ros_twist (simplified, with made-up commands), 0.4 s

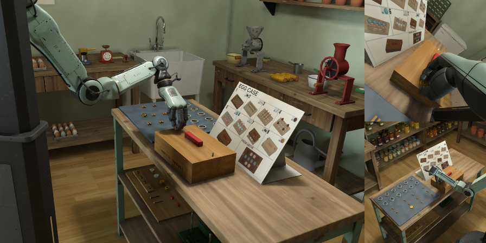R 385 -476 108, 0 0 -100, -78 -62 0, 18, tips 19 37 148, 31 75 149, 7 74 149, -13 51 68. Base. Camera -1001 -586 674, 93 6 -37, 8 -100 4

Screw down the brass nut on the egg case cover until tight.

twist: {linear: {x: 0.001, y: 0.000, z: -0.001}, angular: {x: 0.00, y: -0.01, z: -0.05}}
gripper: {position: 0.022}
thumb: {thumb_x: -0.002, thumb_y: -0.018, thumb_z: 0.002}
index: {index_x: 0.000, index_y: 0.012, index_z: 0.001}
middle: {middle_x: 0.000, middle_y: 0.012, middle_z: 0.002}
ring: {ring_x: 0.000, ring_y: 0.000, ring_z: 0.000}
cmd_vel: {linear: {x: 0.000, y: 0.000}, angular: {z: 0.000}}
